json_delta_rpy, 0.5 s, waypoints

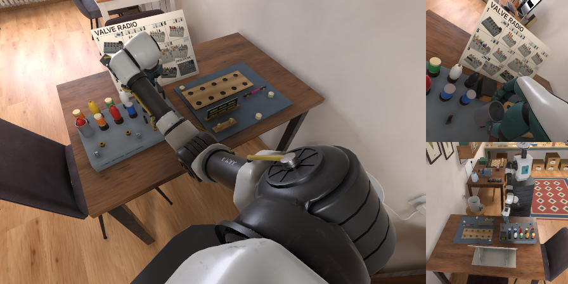R 613 -375 204, 0 -1 -100, 83 -56 0, 33, tips 15 21 124, 23 70 126, 6 69 125, -10 42 56, -22 42 51. Base. Head -49 53. Camera 56 -60 698, 37 -45 -81, -75 -66 2

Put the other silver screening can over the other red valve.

{"arm": {"position": {"x": 89.7, "y": 120.0, "z": 11.8}, "rotation": {"roll": 0.1, "pitch": 0.0, "yaw": 17.9}, "grip": 0.19, "thumb": {"thumb_x": 0.5, "thumb_y": 14.8, "thumb_z": -3.1}, "index": {"index_x": -0.8, "index_y": -5.4, "index_z": -1.1}, "middle": {"middle_x": -0.1, "middle_y": -6.9, "middle_z": -2.2}, "ring": {"ring_x": -0.2, "ring_y": 0.3, "ring_z": -0.3}, "little": {"little_x": 0.4, "little_y": 0.0, "little_z": 0.0}}, "base": {"forward": 0.1, "left": -0.1, "turn_left": 0.0}, "head": {"pan": 0.0, "tilt": -0.1}}
